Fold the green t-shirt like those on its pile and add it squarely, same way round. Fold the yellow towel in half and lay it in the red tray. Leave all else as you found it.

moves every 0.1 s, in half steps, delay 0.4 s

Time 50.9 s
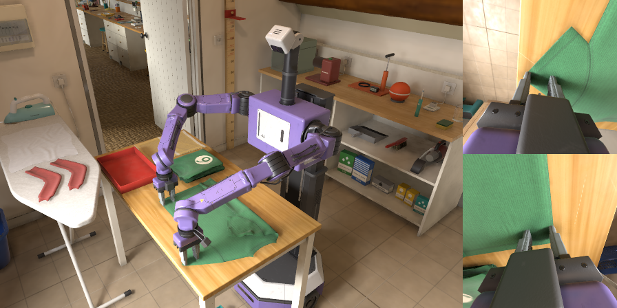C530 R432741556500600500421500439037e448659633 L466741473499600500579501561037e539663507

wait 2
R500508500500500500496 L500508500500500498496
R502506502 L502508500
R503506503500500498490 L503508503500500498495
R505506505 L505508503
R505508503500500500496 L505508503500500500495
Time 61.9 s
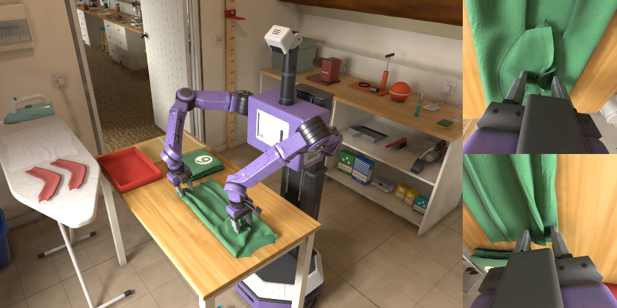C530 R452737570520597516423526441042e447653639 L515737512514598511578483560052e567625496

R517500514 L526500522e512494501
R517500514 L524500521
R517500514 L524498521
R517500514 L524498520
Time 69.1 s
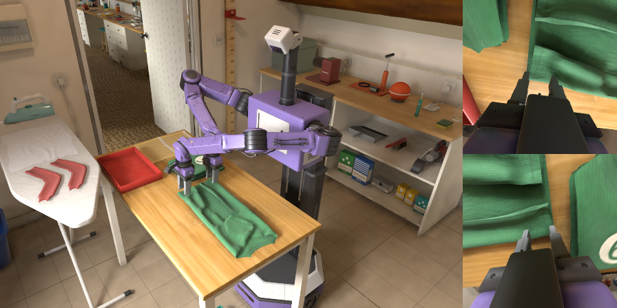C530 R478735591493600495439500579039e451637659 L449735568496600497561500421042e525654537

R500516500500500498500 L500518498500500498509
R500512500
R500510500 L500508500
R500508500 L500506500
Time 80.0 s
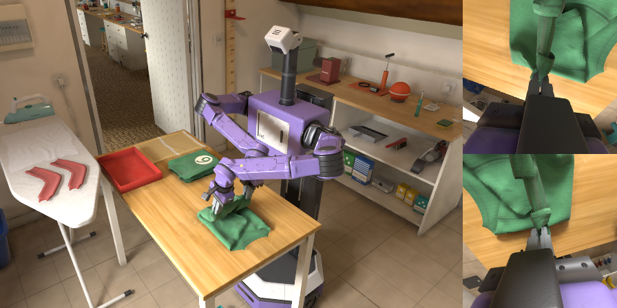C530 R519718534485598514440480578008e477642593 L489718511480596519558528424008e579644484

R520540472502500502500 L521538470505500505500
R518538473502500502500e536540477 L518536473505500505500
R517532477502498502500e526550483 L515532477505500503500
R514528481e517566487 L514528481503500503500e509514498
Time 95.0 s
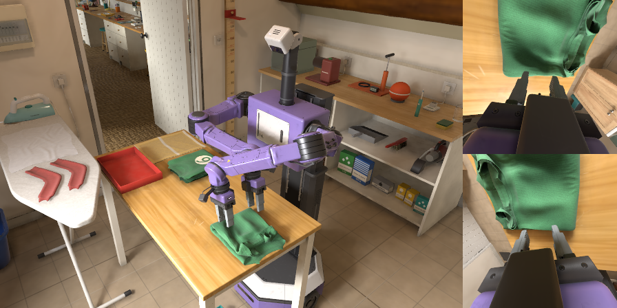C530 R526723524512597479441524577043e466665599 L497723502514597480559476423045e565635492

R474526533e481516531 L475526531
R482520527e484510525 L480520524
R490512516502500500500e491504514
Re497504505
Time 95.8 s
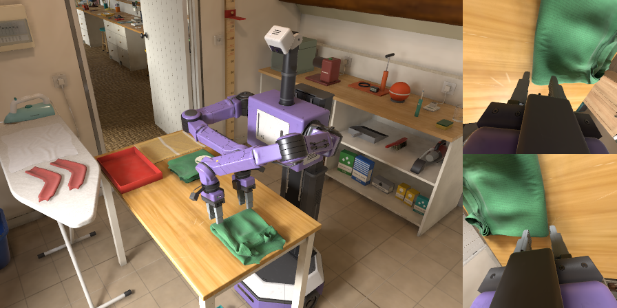C530 R517730537511597480441523577040e457668611 L488730514513597481559477423041e552640499

R500510498 L500510500502500500500
R503520497502500500500 L503520497
R505528495504498499500 L503528495504500501500
R505530495 L503530495
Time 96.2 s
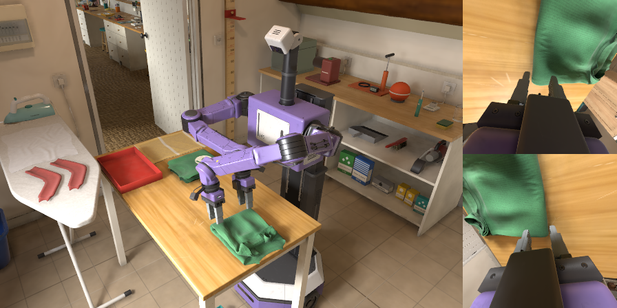C530 R517730537511597480441522577040e457669611 L488730514513597481559477423041e552640499

R503532495504500499500 L503532497504500501500
R503530497 L503532497503500503500
R503530497504500501500 L503530497503500503500
R505528497 L503530495
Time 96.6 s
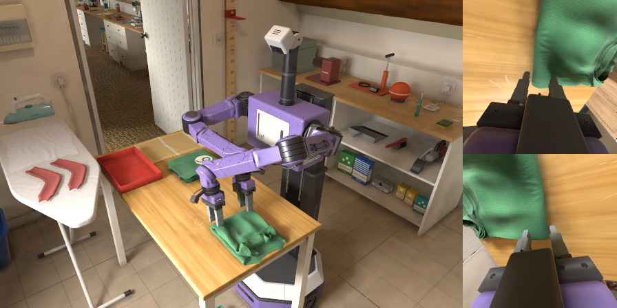C530 R518734536511598482440521577040e457670610 L488734513513598482559478423041e552641498

R503524497 L503522497502500500500
R502516498 L500514498
R500512498 L500508498
R500510498 L500506498
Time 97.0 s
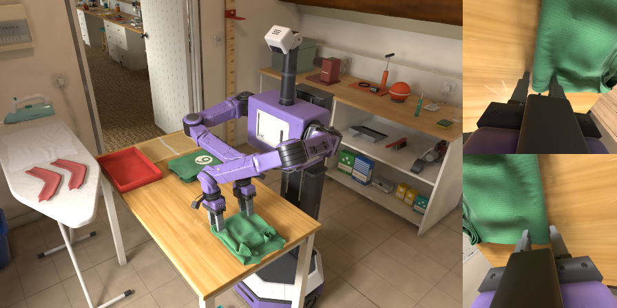C530 R518739536511598484440520578040e459672609 L488739513512598484560480422041e552644497

R500508500500500498500
R500506500500500498500
hold
hold
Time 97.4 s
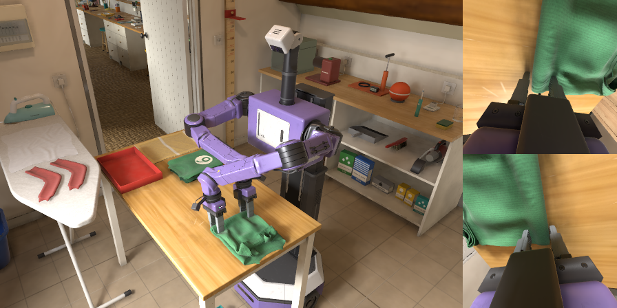C530 R519740535511598484440519578040e460673608 L489740512511598485560481422041e552646497

L500504500
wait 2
R500506498500500500496 L500504498500500500495
R503506497 L503504497
R503504497498500498496 L503504495498498498496
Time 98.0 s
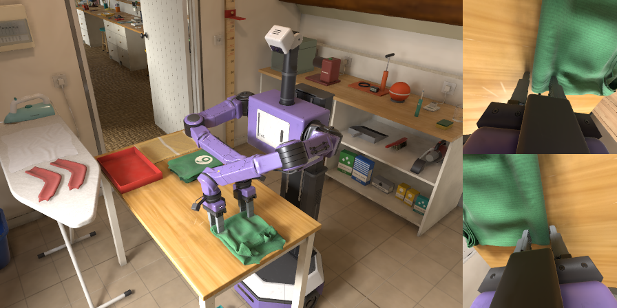C530 R519740535512598485440519578040e460673608 L489740512511598485560481422041e552646497

R503504495497500495500 L503504495497498497500
R503504495495500495495 L503504495495498495496
R503504495493500494500 L505504495495500495500
R503504495493500494496 L505504495495500495496
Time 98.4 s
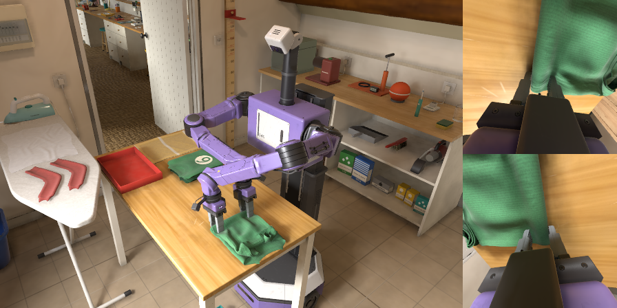C530 R519740535512598485440519578032e460672607 L489740512511598485560481422032e552645497

R504504493493500494500 L506504493493500494500
R506504493493500494495 L504504493491500494495
R506504493491500494500 L506504493491500492500
R503502495490500492495 L503504495491500492496
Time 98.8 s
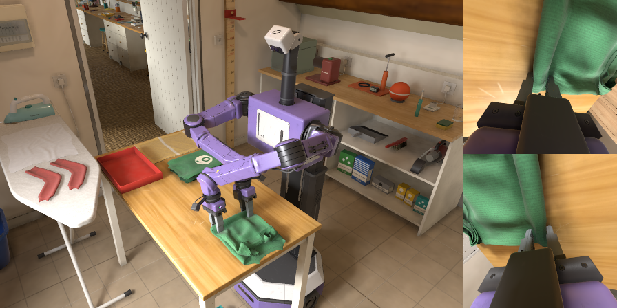C530 R519740534514597482441523577024e459673608 L489740511514597482560477423025e551645498

R503504495488500489500 L506504493490500492500
R504502493488500489495 L506504493488500491495
R503504495490500492500 L506504493488500491500
R503504495493500494496 L503504497491500492495
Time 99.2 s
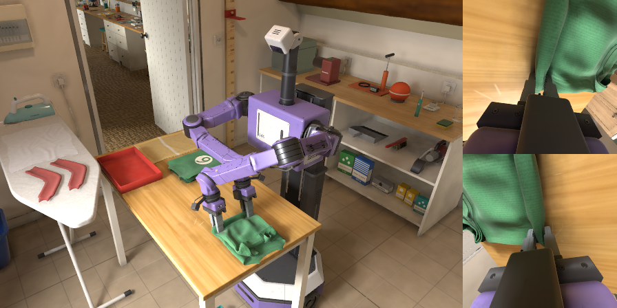C530 R520740534517596477441529576017e458675610 L490740511517596477559471424017e549644499

L503504497
hold
L503506497
R500504498500500500497
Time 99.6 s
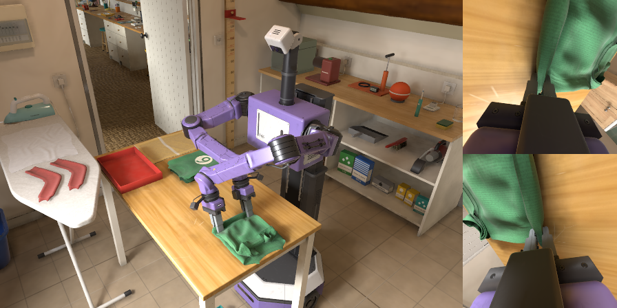C530 R520740533523593471443537574011e457677614 L490740510522593471557464427011e546644502

R500506498
R500506498500500500497 L500506498500500500496
L502506498500500500504
L502506498500500500504
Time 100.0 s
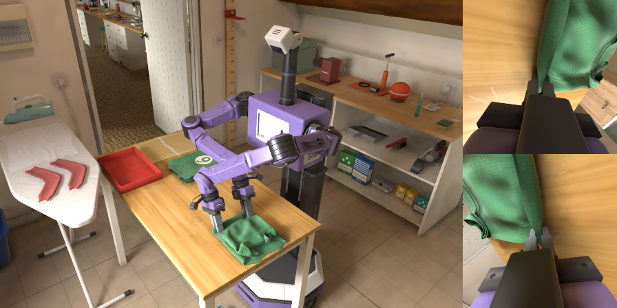C530 R521740533523592470443538573010e456678615 L491740510523593470557462427011e545644504

hold
L502506498500500498490
hold
hold
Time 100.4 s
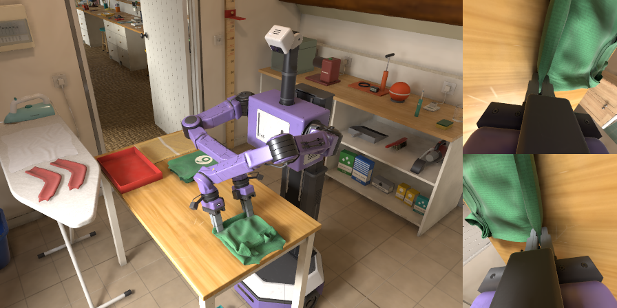C530 R521740533524592469444539573009e456678615 L491740510523592470557462427010e545644504

L500508500
hold
hold
hold
hold
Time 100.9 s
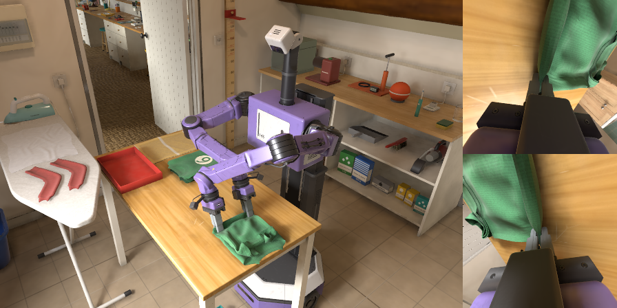C530 R521740532524592469444539573009e456678615 L491740510523592469557461427007e545644504

hold
L500506500
hold
hold
L500508500
hold
hold
L500506500
hold
hold
L500508500
hold
hold
hold
R498508500 L500506500
hold
hold
L500508500
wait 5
L500506500
hold
hold
L500508500
hold
hold
hold
L500506500
hold
hold
L500508500
hold
hold
hold
L500506500
hold
hold
L500508500
hold
hold
hold
L500506500
hold
hold
L500508500
hold
hold
L500506500
hold
hold
R498498502 L500498500502500500500
R498488502502500500500 L500488500504502501500
R498478502 L500478500
R498470502504500501500 L500470500
R498464500 L500464500502500500500
R500460500502500502500e499478494 L500462500
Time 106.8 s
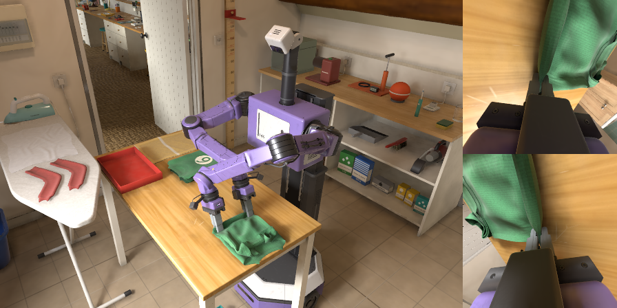C530 R521739533524592469444539573009e456678615 L491739510524592469557461427007e544643504

R500458500502500502500e499478496 L500458500502500502500
R500456502503500503500e499476496 L500456502
R500454502 L498452502503500503500
R499452504503500503500 L500452502
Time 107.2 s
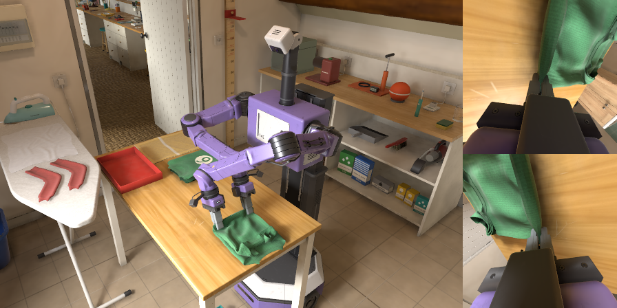C530 R520735533523593471444537574008e456674614 L491735510523593471556463426007e546640503

R498450502503500503500 L500450502503500503500
R497448503505500503500 L499450504503500503500e520480494
R497446503505500503500 L497446503505500503500
R497444505505500505500e504464493 L495446505507500504500e513488495
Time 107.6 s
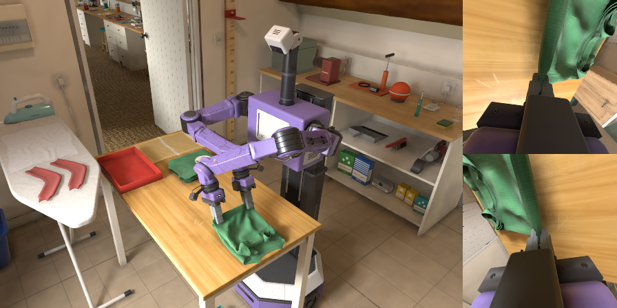C530 R520728533522594472443535574008e456670613 L490728510522594472557465426007e549636503

R497444505507500506500 L495444505507500506500e521478496
R494444507509500506500 L494444507507500506500
R494442509509500506500 L494442509509500506500
R492444510509500508500 L494442511509500506500
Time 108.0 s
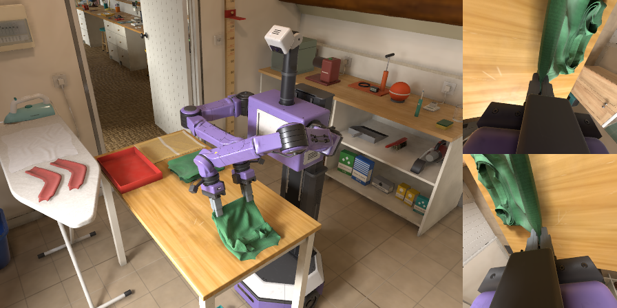C530 R520719533520595474443533575008e456663612 L490719510520595474557468425007e552632502

R492444510509500508500e509452498 L492442510509500508500
R492444510510500508500e511454496 L492444510509500508500
R492442510511500506500e511460496 L492444510510500508500
R492444510511500506500 L489444512511500506500
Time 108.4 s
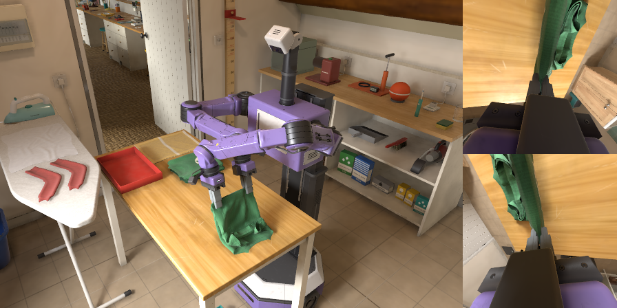C530 R519709534517596479442527576008e457656611 L489710511517596479558473424007e556628501

R491446512509500506500 L491444512509500506500
R491446512509500508500 L489446512509500506500
R491446514509500508500 L489448512509500506500
R489448514509500506500e511462504 L489450514509500506500
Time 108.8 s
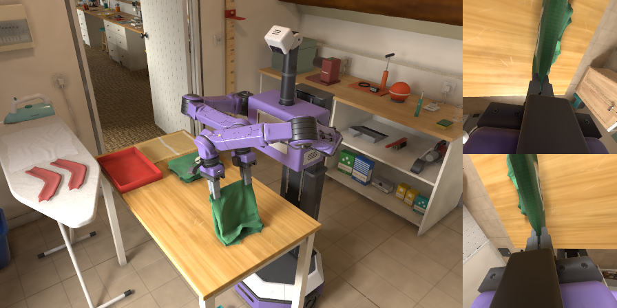C530 R517700536513598484441521578008e458648611 L488700513512598484559479422007e560625501

R489452514509498506500e509468508 L489450514509500506500
R489454514507500506500e511468506 L489452514507500508500
R488454516507500506500e510468508 L488454516507500508500
R488456516507500506500 L488456516507500506500
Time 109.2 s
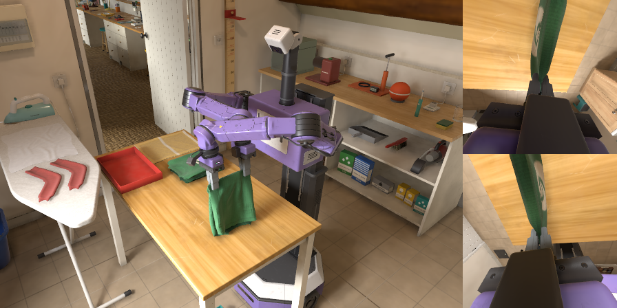C530 R516691538509599489440514579008e460640611 L486691515509599489560486421007e562622502

R488458516507500506500 L488458516507500506500
R489462514507500506500 L489462514507500506500
R489466514507500506500 L489466514507500506500
R491468512507500506500 L491468512507500506500
